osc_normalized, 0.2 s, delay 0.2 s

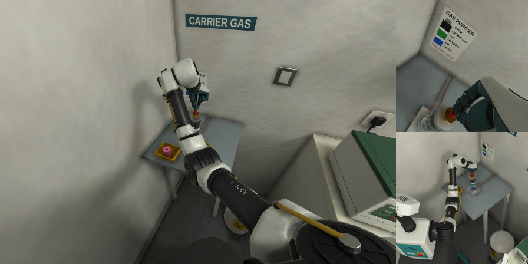R 625 -282 246, 0 0 -100, 65 -76 0, 0, tips 15 43 123, 24 50 125, 7 51 124, -10 41 63, -22 39 56. Base. Head -25 40. Camera 84 -38 618, 67 -32 -67, -42 -91 1

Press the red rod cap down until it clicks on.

[-0.006, 0.001, -0.062, 0.000, 0.000, 0.000, 0.99, -0.001, -0.034, 0.016, 0.003, 0.010, 0.003, -0.002, 0.010, 0.010, 0.001, -0.001, -0.021, 0.004, 0.007, -0.014, 0.000, 0.000, 0.000, 0.000, 0.000]
